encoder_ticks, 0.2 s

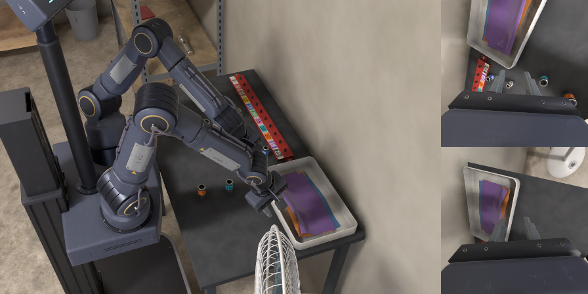R joints -20 19 -41 113 7 27 47, 466 -314 143, 36 5 -93, -89 -29 -36, 40. L joints -49 52 -6 89 -40 45 0, 476 -112 130, 38 3 -92, -87 -32 -37, 40. Torso joints 504. Base. Camera 44 -1061 1225, 23 67 -70, 94 -33 0
1823,2266,1586,3331,2128,2359,2584,40,1495,2639,1985,3060,1598,2556,2051,40,504,0,0,2048

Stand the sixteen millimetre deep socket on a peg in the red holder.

1831,2237,1595,3339,2093,2398,2521,40,1478,2634,1970,3071,1628,2559,2135,40,504,0,0,2048
